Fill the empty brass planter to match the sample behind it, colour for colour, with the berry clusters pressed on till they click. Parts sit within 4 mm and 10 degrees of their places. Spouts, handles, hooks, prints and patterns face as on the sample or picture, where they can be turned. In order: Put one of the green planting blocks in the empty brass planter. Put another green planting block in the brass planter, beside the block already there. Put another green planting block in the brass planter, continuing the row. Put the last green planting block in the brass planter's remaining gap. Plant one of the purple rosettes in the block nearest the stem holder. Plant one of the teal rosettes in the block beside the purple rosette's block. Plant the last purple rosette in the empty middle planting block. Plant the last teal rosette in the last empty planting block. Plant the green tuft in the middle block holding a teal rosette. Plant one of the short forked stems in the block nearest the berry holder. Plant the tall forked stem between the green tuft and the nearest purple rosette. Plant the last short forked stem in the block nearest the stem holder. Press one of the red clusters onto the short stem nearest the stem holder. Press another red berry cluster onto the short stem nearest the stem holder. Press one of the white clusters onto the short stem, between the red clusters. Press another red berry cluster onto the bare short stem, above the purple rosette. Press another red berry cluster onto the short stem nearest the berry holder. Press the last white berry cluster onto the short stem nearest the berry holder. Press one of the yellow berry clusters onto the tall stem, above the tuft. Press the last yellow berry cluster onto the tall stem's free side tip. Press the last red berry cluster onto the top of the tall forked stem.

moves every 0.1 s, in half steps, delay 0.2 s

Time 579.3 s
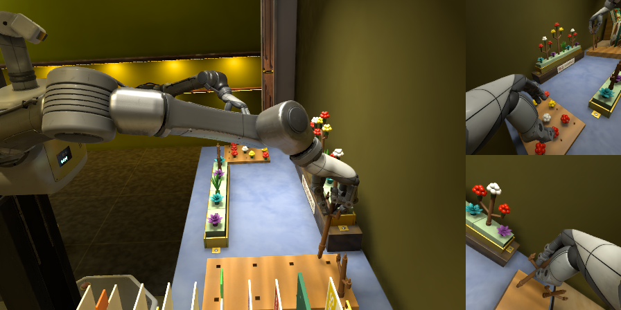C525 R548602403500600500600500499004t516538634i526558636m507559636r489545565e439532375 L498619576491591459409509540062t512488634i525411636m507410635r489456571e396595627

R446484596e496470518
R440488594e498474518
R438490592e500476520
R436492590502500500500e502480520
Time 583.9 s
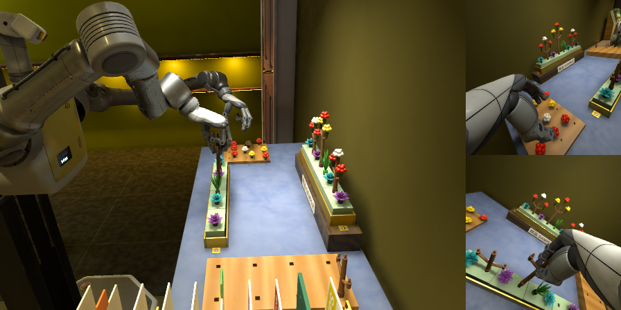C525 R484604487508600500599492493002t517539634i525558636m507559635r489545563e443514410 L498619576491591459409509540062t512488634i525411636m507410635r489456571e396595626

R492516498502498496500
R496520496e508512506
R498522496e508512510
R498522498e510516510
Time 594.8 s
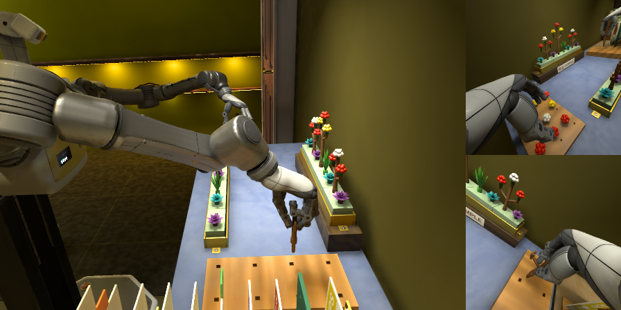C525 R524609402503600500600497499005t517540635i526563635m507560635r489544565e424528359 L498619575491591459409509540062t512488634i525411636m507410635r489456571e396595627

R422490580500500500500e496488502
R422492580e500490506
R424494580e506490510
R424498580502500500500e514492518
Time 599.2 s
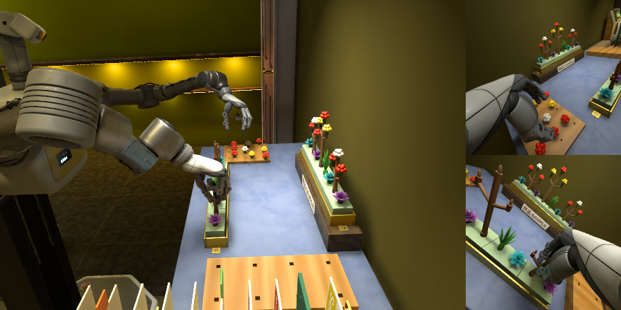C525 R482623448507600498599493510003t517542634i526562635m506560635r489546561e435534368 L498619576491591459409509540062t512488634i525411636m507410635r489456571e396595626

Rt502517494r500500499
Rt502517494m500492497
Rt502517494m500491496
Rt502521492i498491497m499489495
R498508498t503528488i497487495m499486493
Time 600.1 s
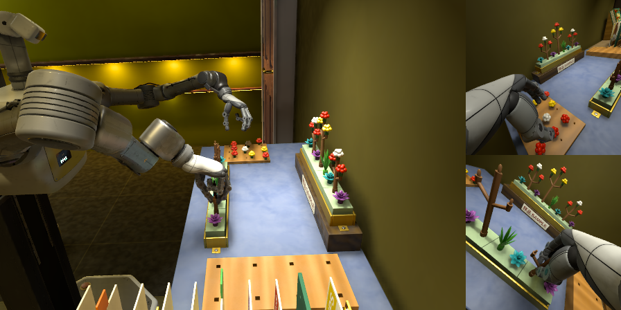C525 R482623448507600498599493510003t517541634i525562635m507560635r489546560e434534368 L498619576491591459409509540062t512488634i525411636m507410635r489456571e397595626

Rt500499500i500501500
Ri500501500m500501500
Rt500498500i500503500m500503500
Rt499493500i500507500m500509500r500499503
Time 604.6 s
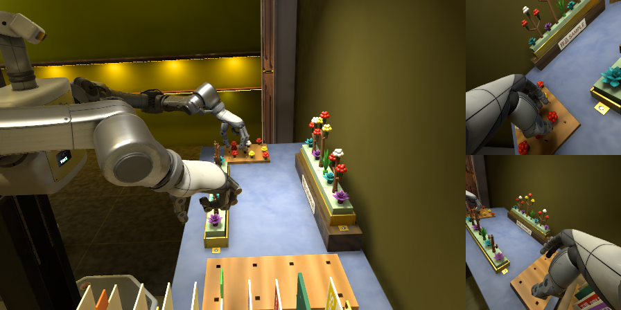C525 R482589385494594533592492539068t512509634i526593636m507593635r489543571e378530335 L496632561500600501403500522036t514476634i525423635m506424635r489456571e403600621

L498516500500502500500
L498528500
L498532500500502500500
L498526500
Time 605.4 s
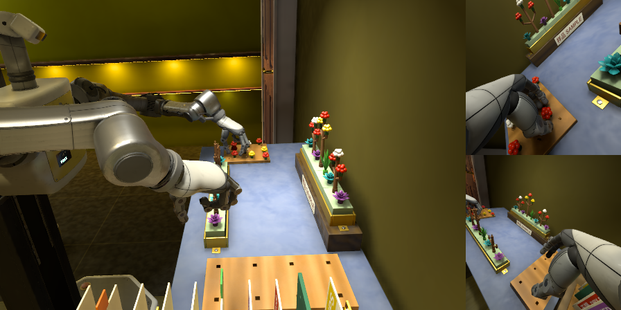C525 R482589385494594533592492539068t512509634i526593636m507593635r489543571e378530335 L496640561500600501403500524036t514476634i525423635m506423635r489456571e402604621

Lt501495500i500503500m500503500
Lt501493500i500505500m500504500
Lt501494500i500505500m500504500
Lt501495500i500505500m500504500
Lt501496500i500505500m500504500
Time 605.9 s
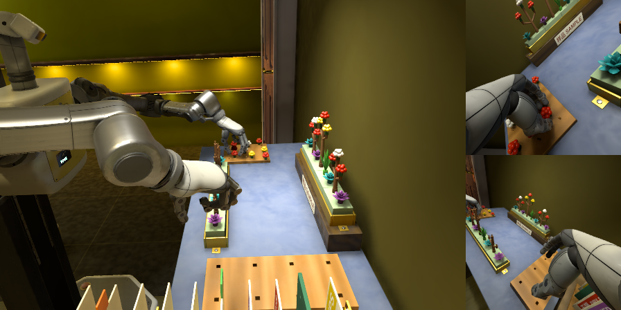C525 R482589385494594533592492539068t512509634i526593636m507593635r489543571e378530335 L496640561500600501403500524026t515470634i525428635m506427635r489456571e402604621

Lt500498500i500505500m500504500
Lt500500499i500500499m500504500
Li500499499m500505500
Lt501495499i500503500m501500500
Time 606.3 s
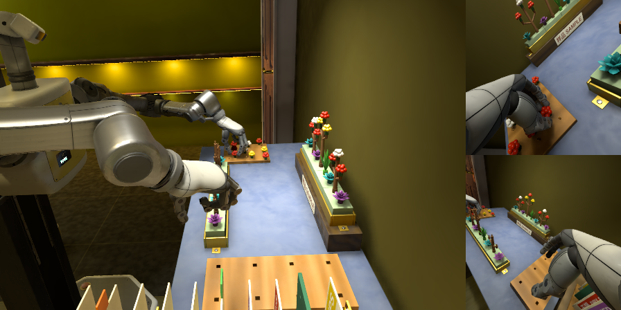C525 R482589385494594533592492539068t512509634i526593636m507593635r489543571e378530335 L496640561500600501403500524022t515469635i526431636m506431635r489456571e402604621

Lt501492499i500505500m500500499r500500498
Lt501493499r500500497
Lm500502499r500500497
L500500500r500500497
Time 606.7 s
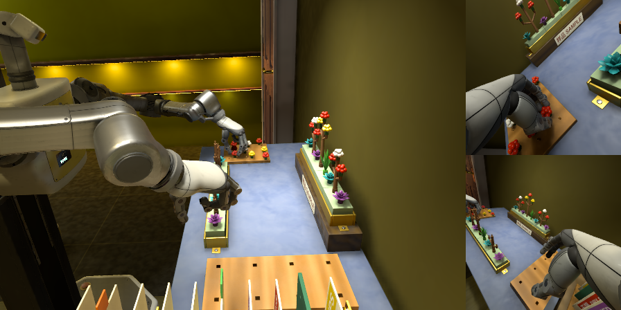C525 R482589385494594533592492539068t512509634i526593636m507593635r489543571e378530335 L496640561500600501403500524021t516468634i526431636m507431635r489456569e402604621

hold
hold
hold
L498494500
L498490500
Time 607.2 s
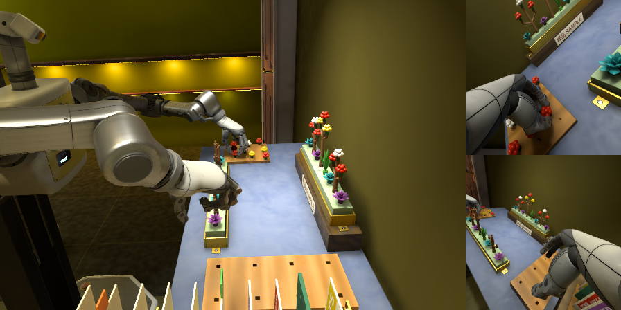C525 R482589385494594533592492539068t512509634i526593636m507593635r489543571e378530335 L496640561500600501403500524021t516468634i526431636m507432635r489456566e402604621

L500480496
L502472486500498500500
L510460462500492500500
L516454438500488500500
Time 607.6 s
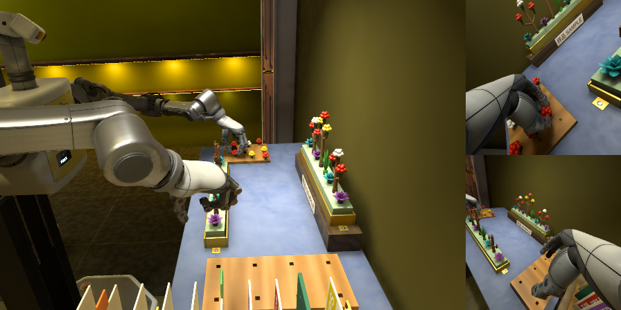C525 R482589385494594533592492539068t512509634i526593636m507593635r489543571e378530335 L496638561500600501403500524021t516468634i526431636m507432635r489456566e402603621

L516450418500484500500
L512446404500482500500i499505498r500499499
L506446400500482500500t501494499
L502448400500482500500r500499498
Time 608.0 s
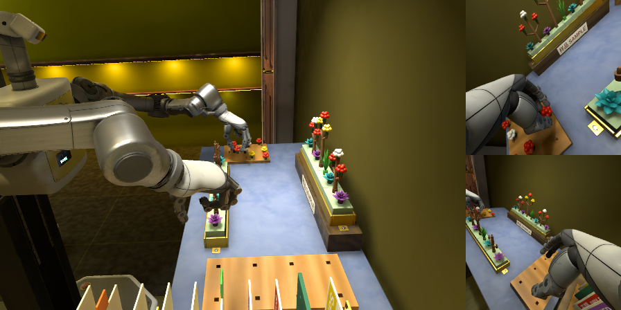C525 R482589385494594533592492539068t512509634i526593636m507593635r489543571e378530335 L500628546500600500401500514021t516468634i526431636m507432635r489456566e418604610

L498452400500482500500
L496452398500482500500t501493498i499504499
L492454396500482500500e576466414
L490456396500482502500e572432428
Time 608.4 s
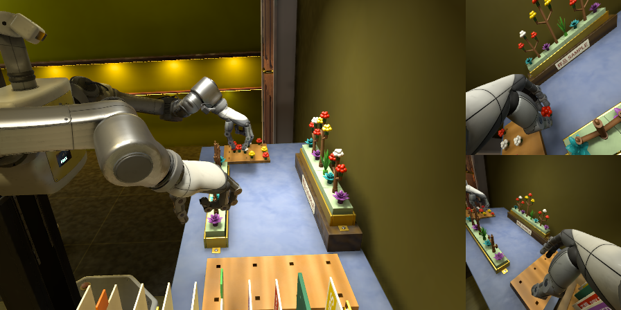C525 R482589385494594533592492539068t512509634i526593636m507593635r489543571e378530335 L500619528500600500400500502020t515468635i526432635m507432635r489455564e431603598

R496498502 L488458396500484502500e568408430
L488460398500484500500e560402428
L486462396500482500500e554398420
L484466396498482500500e546400410
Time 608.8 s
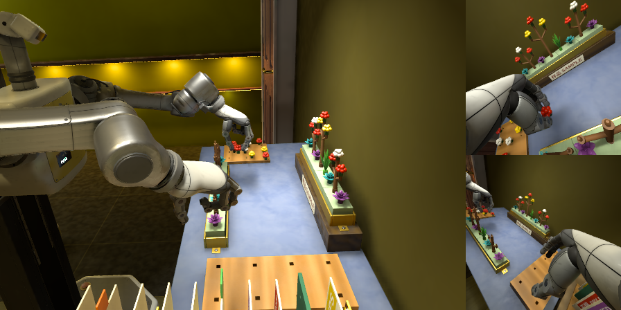C525 R482589385494594533592492539068t512509634i526593636m507593635r489543571e378530335 L499609502499600501401499488020t516468634i526431635m507432635r489455564e449586577

L480468396498482502500e538396404
Re508498502 L478472396498482502500e526396400
L476476394500482500500e516398392
L474480394500482500500e504402388
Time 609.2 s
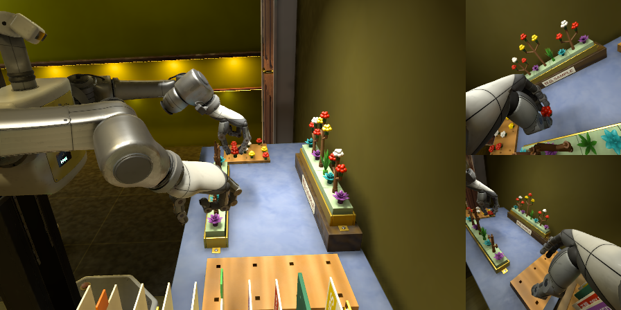C525 R482589384494594533592492539068t512509634i526593636m507593635r489543571e378530335 L496603483498600501403499476020t516468634i526431635m507432635r489455564e456569563

Re508494504 L470488396498482500500e494410384
L466498398498482500500e484420382
L464508408498484500500e478438386
L464518420500484500500e474458396
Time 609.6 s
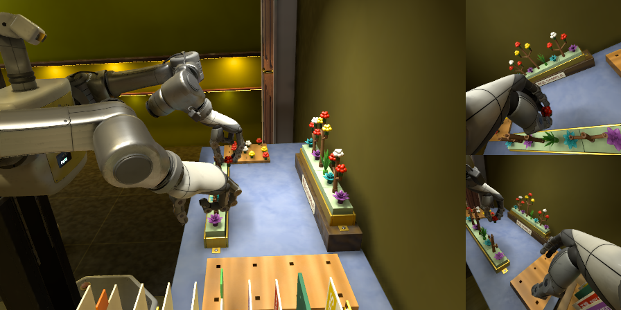C525 R482590384494594533592493539068t512509634i526593636m507593635r489543571e378530335 L491600460498600501407498463020t516468634i526431635m507432635r489455564e457548539

L468526440500488500500e480484418
L476528458498492500500
L486524480498496500500
L492518494
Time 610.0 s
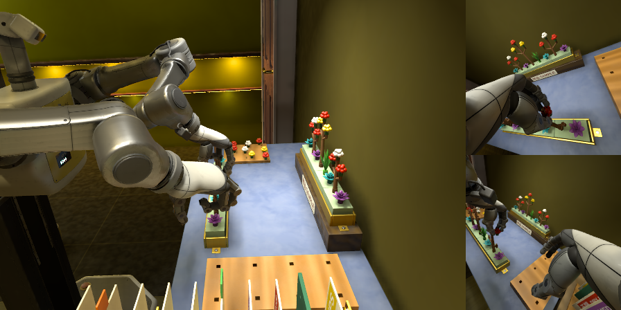C525 R482589384494594533592492539068t512509634i526593636m507593635r489543571e378530336 L484605441497600501412498452020t516468634i526431635m507432635r489455564e452539516

L496510500
hold
L498500502
hold
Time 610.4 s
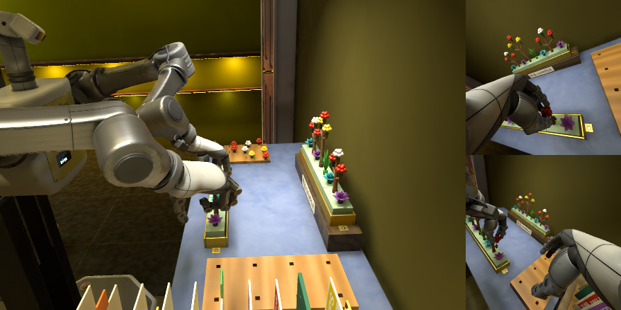C525 R482589385494594533592492539068t512509634i526593636m507593635r489543571e378530336 L483608439497600501413498451020t516468634i526431635m507432635r489455564e453541514

hold
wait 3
L498496504
hold
hold
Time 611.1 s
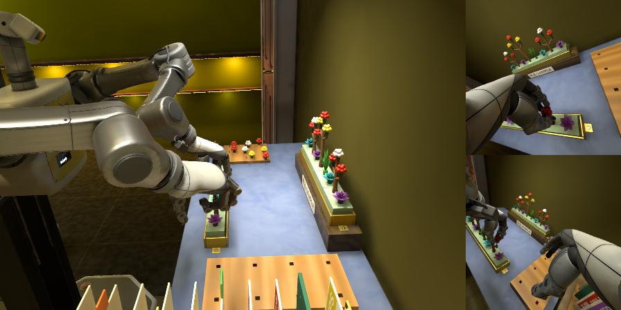C525 R482589384494594533592492539068t512509634i526593636m507593635r489543571e378530335 L483609439497600500413498451020t516468634i526431635m507432635r489455564e453541514

hold
L496500502
L494500502
L492502502
L492502502
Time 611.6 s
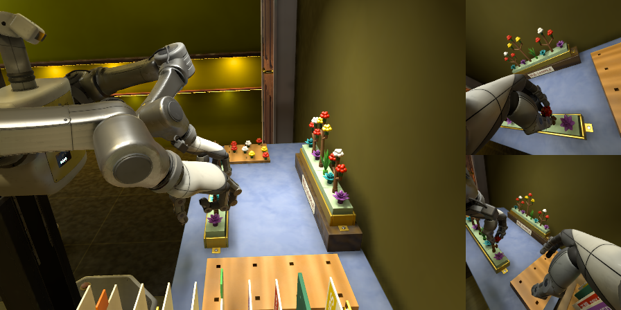C525 R482589384494594533592492539068t512509634i526593636m507593635r489543571e378530335 L482609439497600500413498451020t516468634i526431635m507432635r489455564e453541514

L494506502
L496508504
L498508504
L498506504
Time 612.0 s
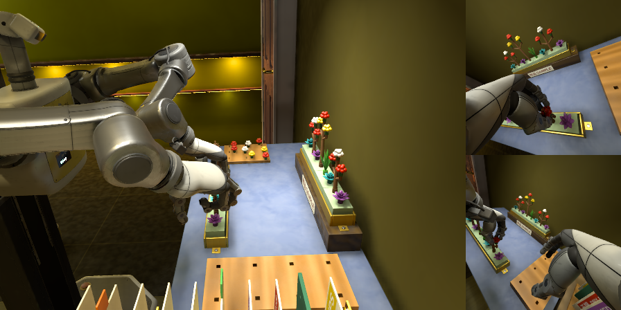C525 R482589384494594533592492539068t512509634i526593636m507593635r489543571e378530335 L481610439497600500413498451020t516468634i526431635m507432635r489455564e453542514

L498504504
hold
hold
hold
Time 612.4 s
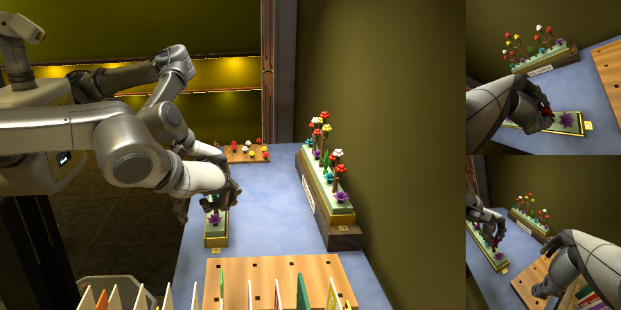C525 R482589384494594533592492539068t512509634i526593636m507593635r489543571e378530335 L481611440497600500413498451020t516468634i526431635m507432635r489455564e453543515

L498500498502500498500t502492499i499506499m499503499r500500499
L496504496506502498500r500500498
L496510494506502500500t502492498r500499498
L496514494506502500500i499506498
L498514498
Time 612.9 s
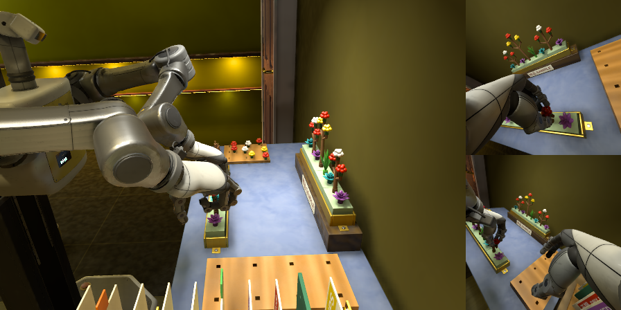C525 R482589385494594533592492539068t512509634i526593636m507593635r489543571e378530335 L481612439498600503413500451020t515468635i526432636m506432635r489455563e453543512

L498512502
L498512504
hold
hold
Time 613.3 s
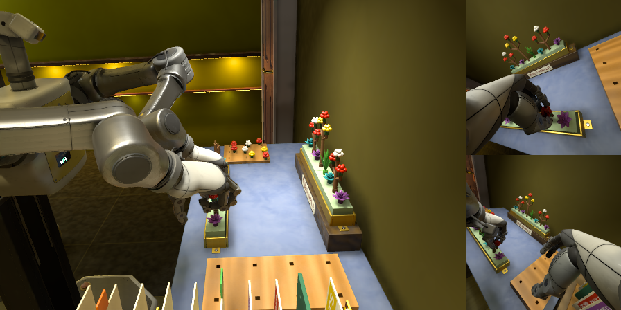C525 R481589384494594533592492539068t512509634i526593636m507593635r489543571e378530336 L481614438498600505412501452019t516468634i526433635m506433634r489454562e452544511

hold
L496498504500502500500t502489498i499506499
L496494504498504500500t503479494i498511497m500506498
L496490504498504500500t504470489i497517494m500511495
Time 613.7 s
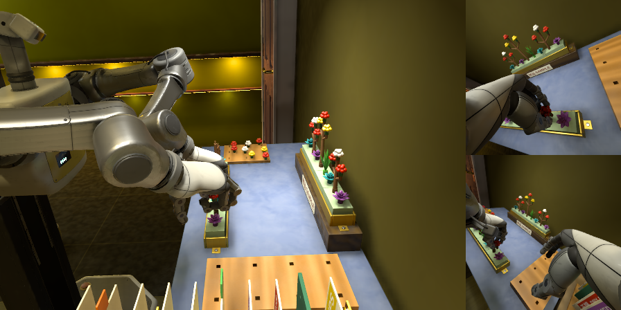C525 R482589384494594533592492539068t512509634i526593636m507593635r489543571e378530336 L481614438498600505412501452018t516467634i526433635m506434634r489454562e452544511

L498488504498504500500t502478492i498514495m500509496
L498488504t501494498i500505499m500502499
Lt500502500i500499500m500499500
Lt500502500m500498500
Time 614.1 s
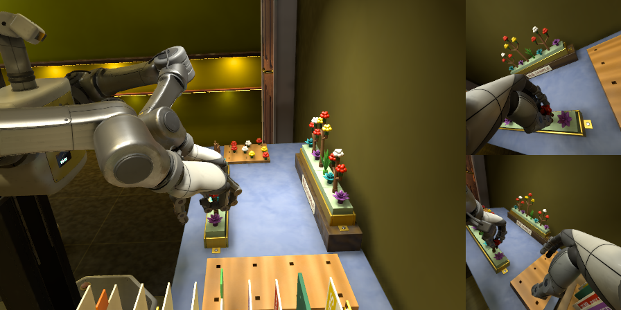C525 R482589385494594533592492539068t512509634i526593636m507593635r489543571e378530336 L481613438498600504411500454016t516465634i526432636m506435634r489454562e453543512

Lt500501500m500498500
Lt500501500i500499500m500498500
Lt500503500i500497500m500497500
Li500496500
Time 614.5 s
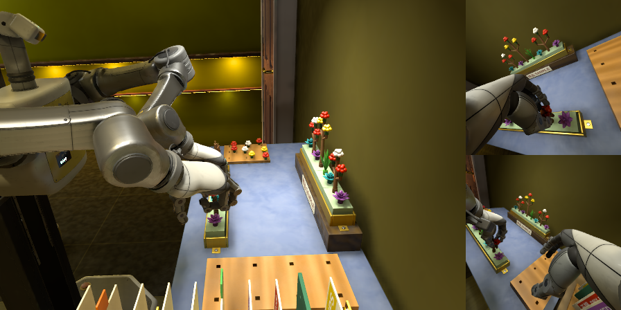C525 R482589384494594533592492539068t512509634i526593636m507593635r489543571e378530335 L481612439498600504411500455021t515468634i526430636m506432634r489454562e453543513

Li500498500m500498501r500501502
Lt500501500m500498501r500502505
L498498502498500500500t500499500i500502499m500500501r500501506
L500490502494496498500i500502500r500501506
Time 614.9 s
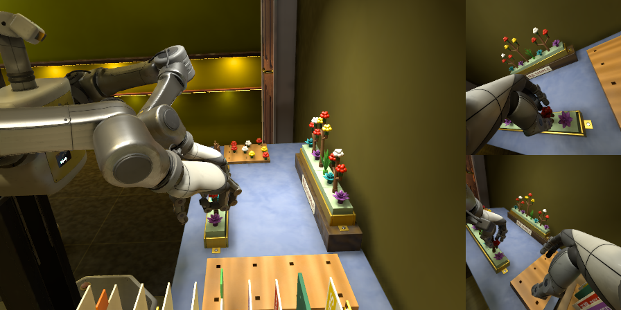C525 R482589384494594533592492539068t512509634i526593636m507593635r489543571e378530335 L481612439498600504411500455027t515471634i526427636m506429635r489454563e453543513

L502484502492490494500
L500486502m501500500r500501503
hold
L498498502
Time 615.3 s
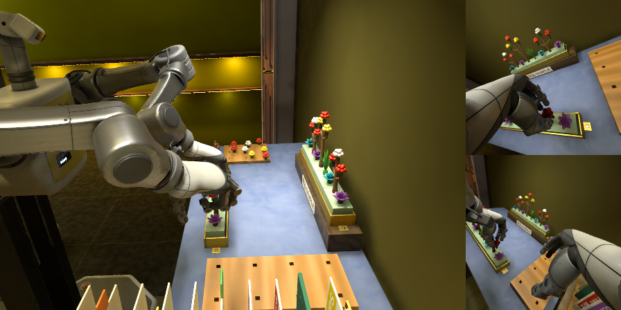C525 R482589385494594533592492539068t512509634i526593636m507593635r489543571e378530335 L482611438500600501412500452025t515470634i526428636m506429636r489456570e453543514

Lt500499500i500503499m500502499
Lt501496501i500505500m500504500
Lt500493499i499504499m500504499r500500499
Lt500499500i500501500m500501500r501500500
Lt500498500i500501500m500501500
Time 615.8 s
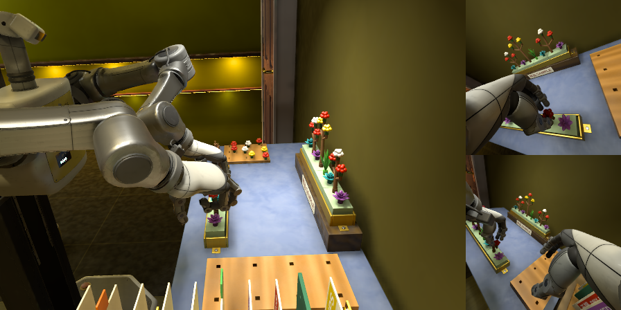C525 R482589384494594533592492539068t512509634i526593636m507593635r489543571e378530335 L482610438501600500413501451019t516467635i526432636m507432635r489457571e453542514

Lt500501500r500500501
hold
hold
L498498502500488500500e494496484
L498498502500478500500t500499500i500501500m500502500e488486474
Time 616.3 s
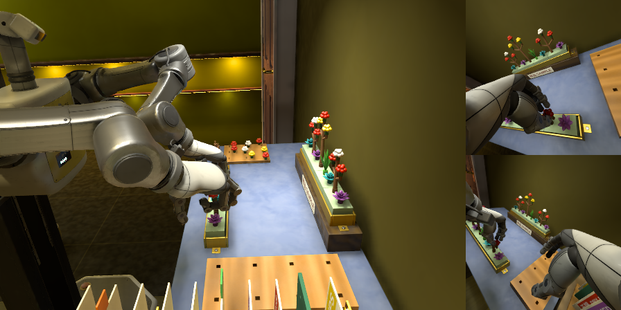C525 R482589384494594533592492539068t512509634i526593636m507593635r489543571e378530335 L482610438501600500413501451016t516466634i526434635m507433635r489457572e453542514

L498496500500484500500t501496500i500505500m500505500
L498496502
L498498504500498500500t501496500i500505500m500505500
Lt500499500i500505500m500499500
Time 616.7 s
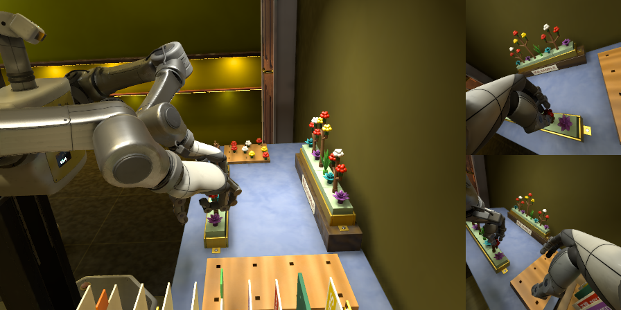C525 R482589384494594533592492539068t512509634i526593636m507593635r489543571e378530335 L482610438500600500418501442010t516463634i526438635m507437635r489457572e451540510

Lt500501500i500505500
Lt500499499i500501499m500502499
Lt501494499i499502499m499505499r500500498
L498500502500502500500t500495499r500500497
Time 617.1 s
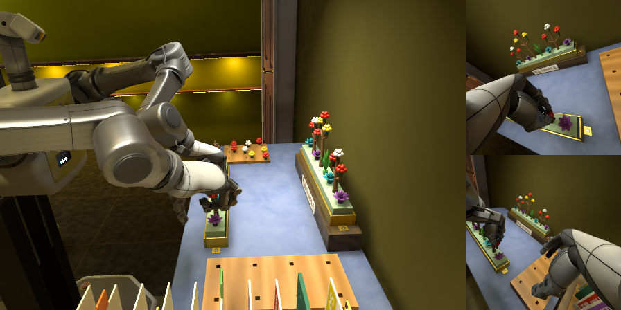C525 R482589385494594533592492539068t512509634i526593636m507593635r489543571e378530336 L482610438500600500419501442009t516464634i526442636m507437635r489457572e451540510

L498500502500508500500m500502499r500500497
L498504502498516500500t500496499r500500497
L498508500498518500500t500496499r500499497
L498510500500516500500t500496499
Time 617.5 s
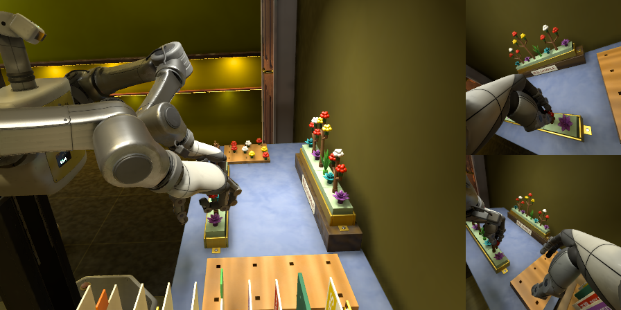C525 R482589384494594533592492539068t512509634i526593636m507593635r489543571e378530336 L482610438500600500417501445006t516462634i525442635m507439635r489456569e451540511

L498518500500510500500t500496499m500502500r500499498
L498522502500504500500t500496499
L498526504
L496528504t500495499
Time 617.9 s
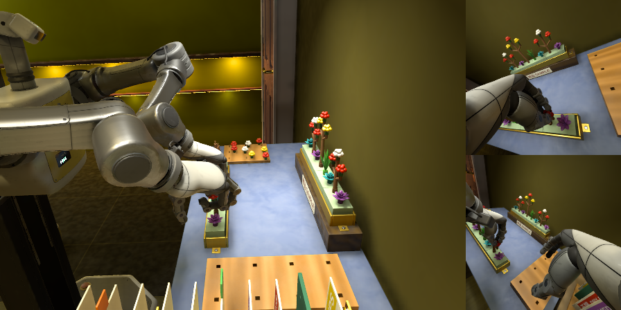C525 R481589384494594533592492539068t512509634i526593636m507593635r489543571e378530336 L482611438501600500412501453006t516463634i525442635m507440634r489455565e452541513

L498530502
L498530502
hold
hold
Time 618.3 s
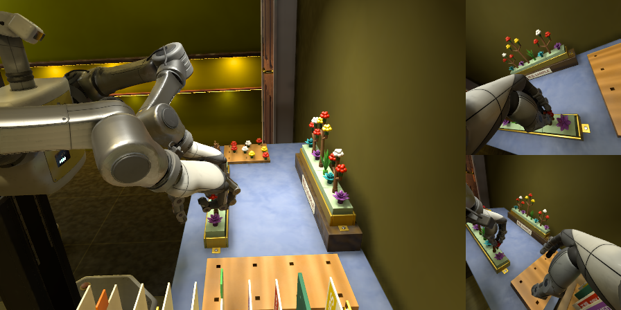C525 R481589385494594533592492539068t512509634i526593636m507593635r489543571e378529336 L482611438502600500412501453006t516463634i525443635m507440634r489455565e452541513

L496518504t501492498i500501499m500503500
L496508504t501492498r500500501
L496498506t501492498e498492498
L496492508t500494499m500502500
L496492506t500499500i500501500m500501500
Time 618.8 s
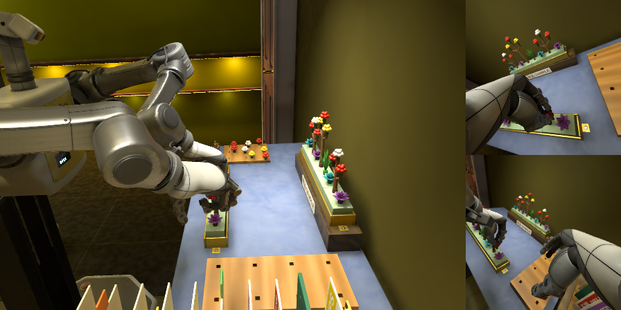C525 R482590384494594533592492539068t512509634i526593636m507593635r489543571e378530336 L482611438501600500412501453005t516462634i526442635m507440635r489455566e452540513

Lt500501500i499500500m500501499r500500499
Lt500502500i500499500m500500499
Lt500502500i500498500m500499499
hold
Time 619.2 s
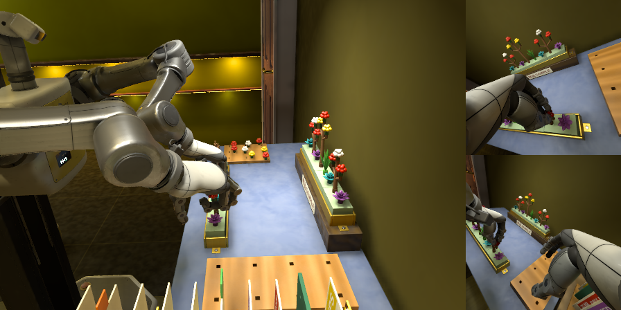C525 R482589385494594533592492539068t512509634i526593636m507593635r489543571e378530336 L482610438501600500412500453007t516464634i525442635m507439635r489455565e452539514

Lt499503500i500496500m500497500
Lt499505500i500491501m500494501r500501502
Lt499503500i500491501m500494501r500501504
Lm500496501r500501505
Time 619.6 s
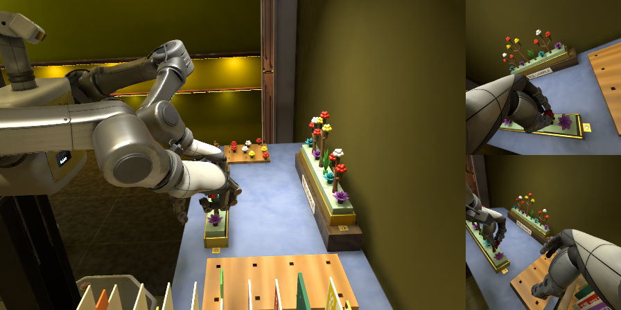C525 R482589385494594533592492539068t512509634i526593636m507593635r489543571e378529336 L482610438501600500412500453012t516466634i525439635m507437634r489455565e452539514

Lm500498500
Li500499500r500500502
Lm500499500
Lr500500501
hold
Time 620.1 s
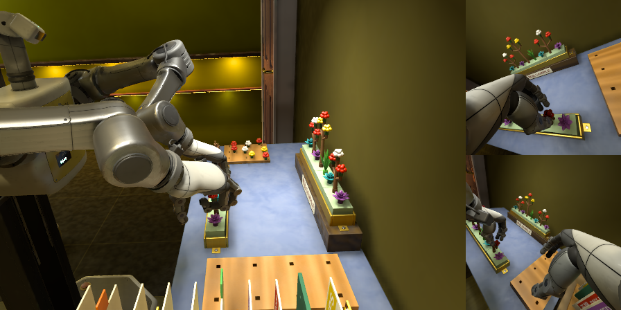C525 R482589384494594533592492539068t512509634i526593636m507593635r489543571e378529335 L482610438501600500412500453022t515468634i525431635m507431635r489456571e452539514

hold
L498494502
L498488502
L500478506
L502470514t500501500i500498500m500498500
L510462534t499505500i500495500m500495500
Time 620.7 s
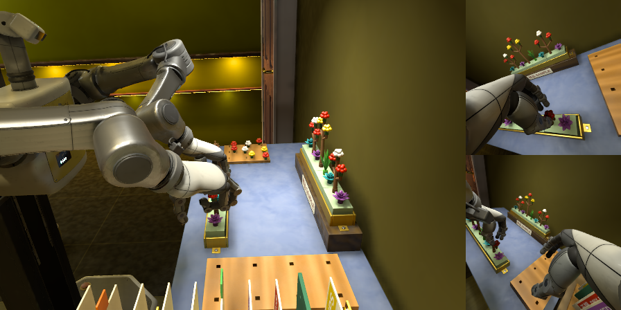C525 R482589384494594533592492539068t512509634i526593636m507593635r489543571e378529335 L482609438501600500412500453022t515468634i525431636m507431635r489456571e452539514

L518460556500502500500t499507500i500493500m500493500
L528466580
L534480594500502500500e508486584
L538494600e506494590
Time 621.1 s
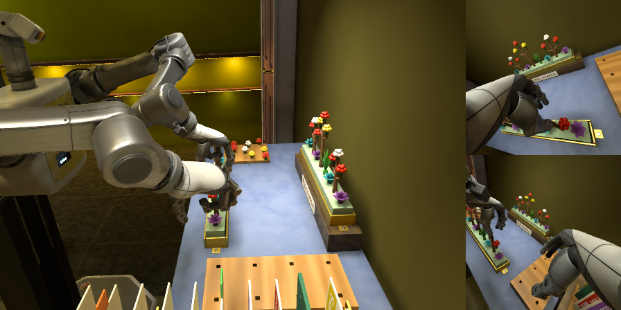C525 R482589384494594533592492539068t512509634i526593636m507593635r489543571e378529336 L486601449501600500411501454035t514475634i525424635m507424635r489456571e453534525

L538504600500502500500e504502588
L536512600
L536518598500502500500
L536524598
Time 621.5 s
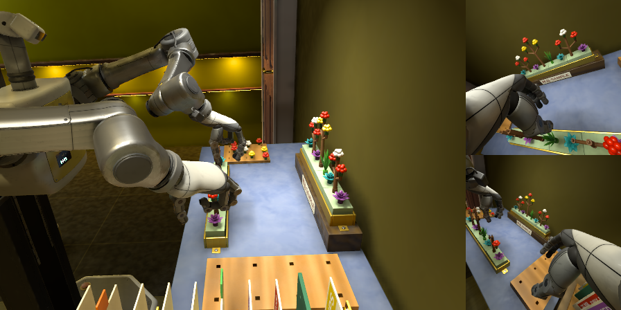C525 R482589385494594533592492539068t512509634i526593636m507593635r489543571e378530335 L493601467501600500411500455036t514475634i525423636m507423635r489456571e454533540

L536526598502502500500
L538528598502502500500e488518578
L536532598500502500500e486520574
L536532596500502500500e484524572
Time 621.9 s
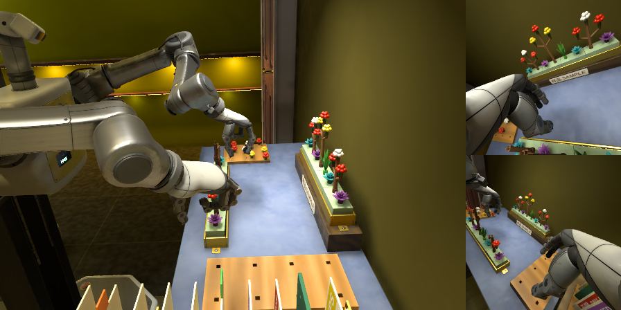C525 R482589385494594533592492539068t512509634i526593636m507593635r489543571e378530335 L502607490500600500410500457036t514475634i525423636m507423635r489456571e452537563

L534534596500502500500e482524568
L536536596
L536536596500502500500
L536538594
